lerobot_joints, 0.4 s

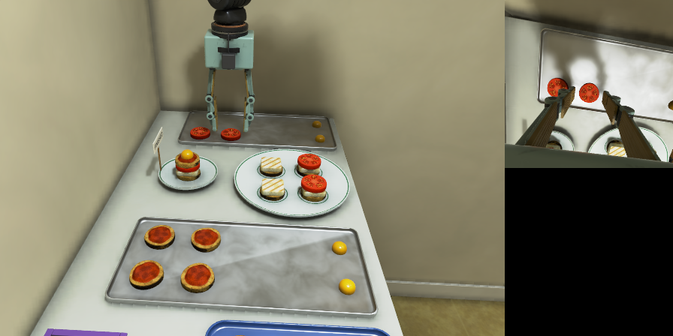R joints 42 52 82 0 46 47, 705 -602 51, -1 0 -100, -100 -2 1, 72. Torso joints 150. Camera 621 340 521, 2 -83 -55, -100 -4 3
{"j1.pos": 41.7, "j2.pos": 51.8, "j3.pos": 82.4, "j4.pos": -0.1, "j5.pos": 46.2, "j6.pos": 47.0, "grip.pos": 41, "t1.pos": 149.7}

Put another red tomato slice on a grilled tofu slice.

{"j1.pos": 41.7, "j2.pos": 52.1, "j3.pos": 82.8, "j4.pos": -0.1, "j5.pos": 45.3, "j6.pos": 46.9, "grip.pos": 41, "t1.pos": 149.6}
